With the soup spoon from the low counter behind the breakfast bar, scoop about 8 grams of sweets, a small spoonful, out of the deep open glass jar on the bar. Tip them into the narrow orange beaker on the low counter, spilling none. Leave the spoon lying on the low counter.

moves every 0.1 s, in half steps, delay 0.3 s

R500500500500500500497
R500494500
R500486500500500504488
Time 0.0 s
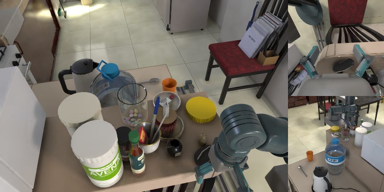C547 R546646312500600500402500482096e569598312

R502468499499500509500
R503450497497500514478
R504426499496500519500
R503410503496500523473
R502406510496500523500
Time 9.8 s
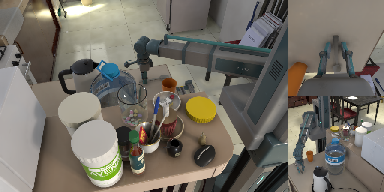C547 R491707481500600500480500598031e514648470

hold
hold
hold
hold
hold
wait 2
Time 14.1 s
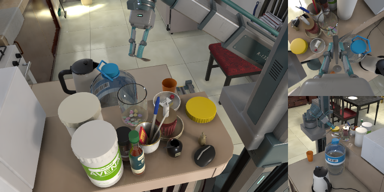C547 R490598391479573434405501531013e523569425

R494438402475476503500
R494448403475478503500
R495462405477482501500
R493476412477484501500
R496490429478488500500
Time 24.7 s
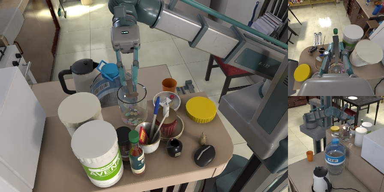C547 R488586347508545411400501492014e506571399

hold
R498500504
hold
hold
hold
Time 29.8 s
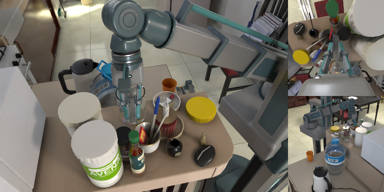C547 R489605336502596472400500492013e508562360

hold
hold
R499498494
R501496488500498500500
R502492482
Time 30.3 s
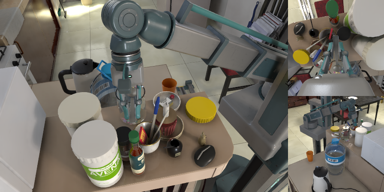C547 R489605336502596472400500492013e508562360

R501492476502498500500
R501494474506500501500
R501500474513500505500
R502504480519502506500
R502508486523502507500
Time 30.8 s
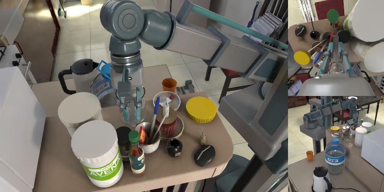C547 R489603332503596473400500491013e508561357

R501508492521502506500
R501506494515500504500
R500504498508500503500
hold
hold
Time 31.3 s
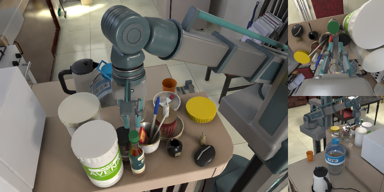C547 R489605329498599487400497492013e510560347

hold
R499496508498502500500
R498492518498504500500
R496488533496508500500
R495486545496510502500
R493484557496514502500
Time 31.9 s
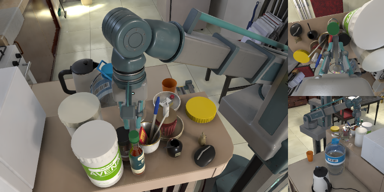C547 R489605329497599489400496492013e511560345

R491484565496516502500
R492486573498516502500
R493490577498518502500
R496492583498518502500
R496494587498518502500
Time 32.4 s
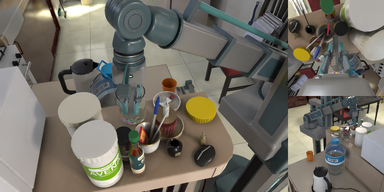C547 R488602339495599486400495501013e511558356

R499496593498518502500
R499500595498520502500
R503502596500518502500
R505506596500518502500
R511514595502516502500
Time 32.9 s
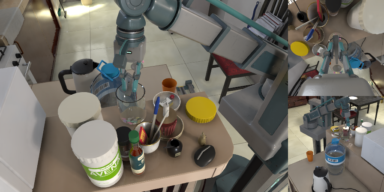C547 R487600358491598485401493515013e513557373

R515524593502516500500
R518534588502514498500
R522546584500512498500
R525558578500510498500
R528568571500508498500
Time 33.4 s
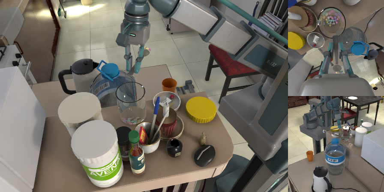C547 R489602380488598486404492529013e517560391

R529578561502508496500
R528586553502508496500
R528590547502506496500
R529594543500506496500
R530598537
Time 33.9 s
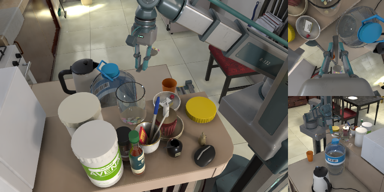C547 R494616397489598486407494536014e522572406

R530600533502504498500
R530598529502504498500
R527596527502504498500
R525592523500504498500
R523588522500504498500
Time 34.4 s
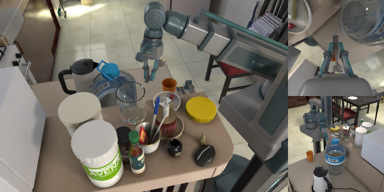C547 R501638407491599486408497540014e529591413

R522580518502504498500
R520574516502504498500
R517566512
R513560511500502498500
R509546507500502498500
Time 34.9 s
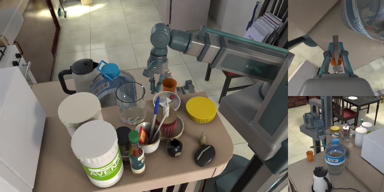C547 R506659412492599487410499543014e535609417

R507530505
R502516502
hold
hold
hold
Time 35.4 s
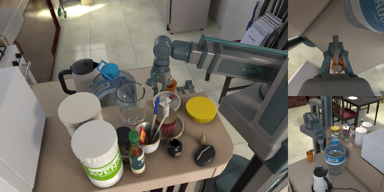C547 R509671414493599487410500545013e537619419

R502498502496500500500
R503496506490500503500
R505492511483500508500
R508490513477500511500
R508488515473500513500
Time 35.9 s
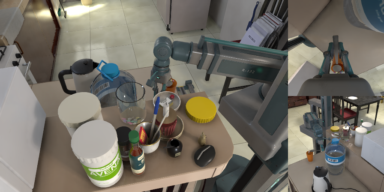C547 R509672414493599486410500545013e538619419

R508486517473500513500
R508482517472500515500
R508478519472500515500
R510476519472500515500
R510478521471500513500
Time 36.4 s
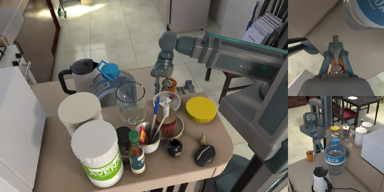C547 R511669418484593468410501545013e543620429

R511480523469500514500
R511480525469500514500
R513482527469500514500
R513482527471500513500
R513484529472500515500
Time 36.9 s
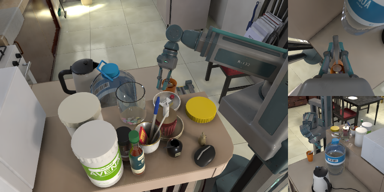C547 R513664422474581447410501544013e550621442

R513484529472500515500
R513488525475500511500
R508490519483500508500
R505496509
R502498504496500502500
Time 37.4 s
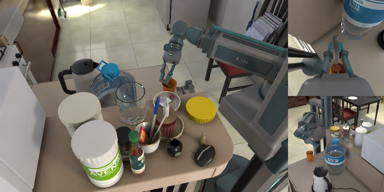C547 R516660429466563430410501544013e556626454

hold
hold
hold
R503498506496500500500
R505494511491500505500
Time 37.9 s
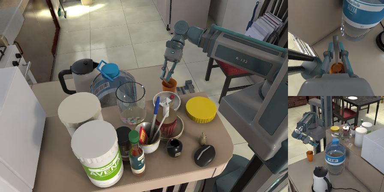C547 R517659430464558427410501544014e558628458

R511488523479500510500
R516484532469500514500
R519484540464500516500
R521486544462500518500
R523490546460500519500
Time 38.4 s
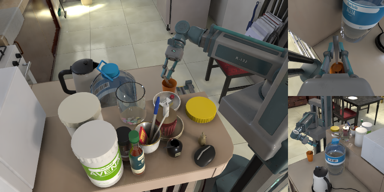C547 R518658433462550422410501544013e560630461

R524492548460500519500
R522496548462500518500
R521498546464500518500
R518500534472500515500
R513502523481500510500
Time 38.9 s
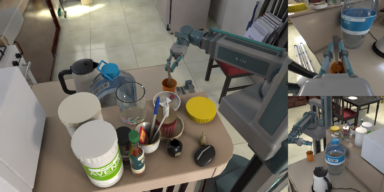C547 R523655443457518412410502544013e565642475

R505502511491500505500
hold
hold
R500500500
hold
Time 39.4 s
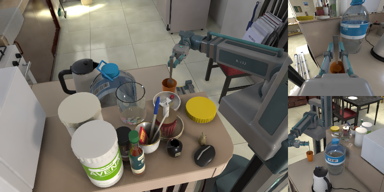C547 R526655449456499410410501544014e568652482

hold
R498494496502500500500
R495486491504500498500
R490474481508500497500
R485466472509500495500
R482462468511500495500
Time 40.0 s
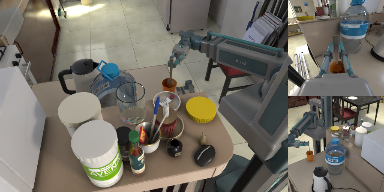C547 R526655449456499410410501544014e568652482

R480464466511500495500
R482476468
R485486472506500497500
R490496479
R492498485
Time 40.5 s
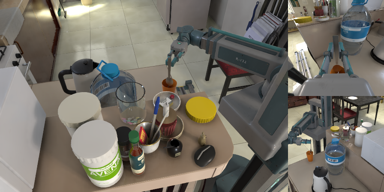C547 R523648443456508410410501544014e566642477

R495500489
R495500491
R495500491
R497500492
R497500492
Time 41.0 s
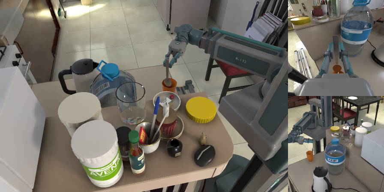C547 R520647439456510411410501544014e564640473

hold
hold
hold
R503500508
R506500513502500500500
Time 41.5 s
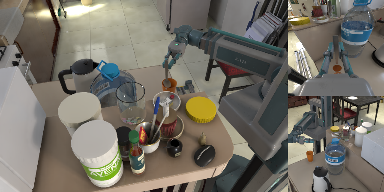C547 R520647437457510411410501544014e563640471

R508502513506500497500
R505504507511500495500
R495508489521500490500
R487512471530500484500
R479516458538500482500
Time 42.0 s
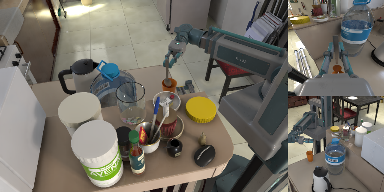C547 R521647439456513411410501544014e564639473

R477518454540502481500
R476518452540500481500
R476516450538500482500
R479512458530500484500
R484510466523502489500
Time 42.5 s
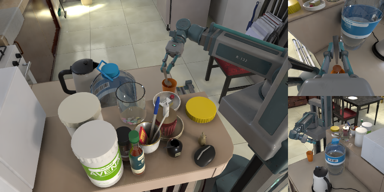C547 R517650431460540418410501544014e560630465

R489506475
R492504481506500497500
R492500485
R493500489
R495500491
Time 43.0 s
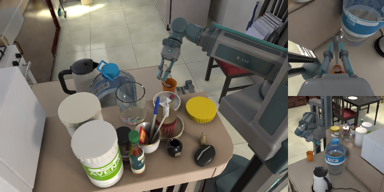C547 R513652423464559427411501545014e555623453

R495500491
R495500493
R497500492
hold
hold
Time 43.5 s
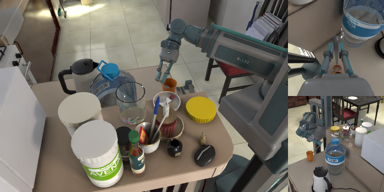C547 R512653420465559428410501544014e554622450

hold
R494496497502500500500
R483494494508502497500
R465496494515504492500
R450500500523508489500
R438512519528514485500
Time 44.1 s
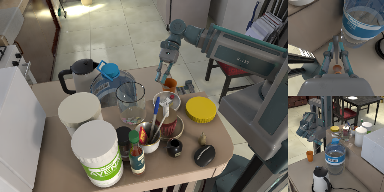C547 R511653420465559428410501544014e553622449

R430522540530518484500
R426532557530522482500
R427538563530522480500
R429544567530522478500
R435554568530522478500
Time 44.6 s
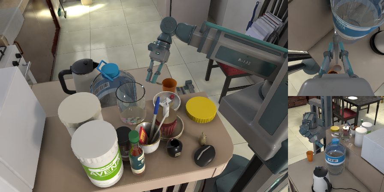C547 R500654422466574442414501551014e542616446

R444566569530520478500
R451580568531518476500
R463592567529516474500
R469600564529516474500
R477604563527514475500
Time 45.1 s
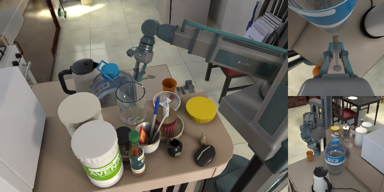C547 R484665437472590466424501565014e524618448

R481604563525512475500
R483598562523512475500
R487590558522512477500
R491576543516508482500
R495562527511504489500
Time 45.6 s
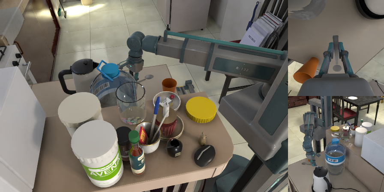C547 R478687451488599489432500573014e508632450

R497546512507502493500
R498530504
R500516500
hold
hold
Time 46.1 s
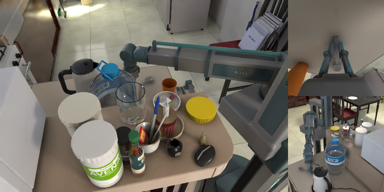C547 R475704460500600500436500577014e499646452

hold
R500500500500500498523
hold
hold
hold
hold
